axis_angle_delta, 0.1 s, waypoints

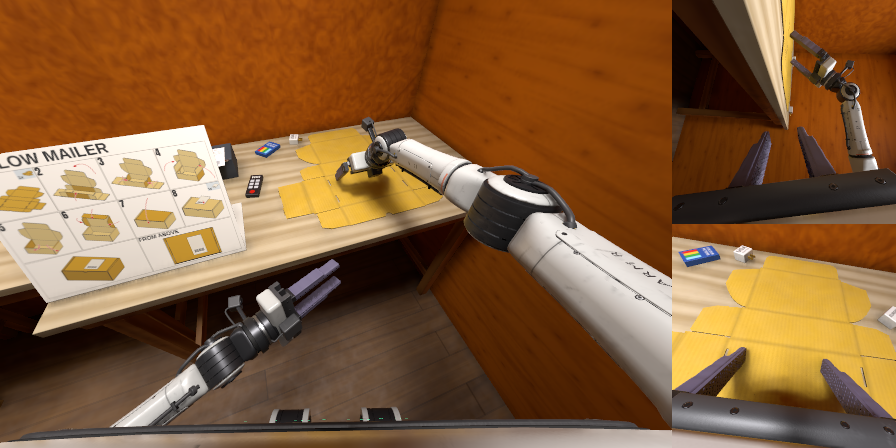R 792 -82 820, 63 21 -75, 31 -95 0, 128. L 401 2 822, 68 -73 -9, 20 6 98, 46. Base. Head -1 49. Camera 147 -1 1283, 66 -1 -75, -1 -100 0

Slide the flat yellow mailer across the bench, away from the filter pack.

right position: 0.0 0.0 -0.7; rotation: -0.16 0.99 -0.05 0.4; gripper: 12.8
left position: 0.4 0.1 -0.3; rotation: -0.21 -0.66 -0.72 0.6
base: 0.1 0.0 0.0
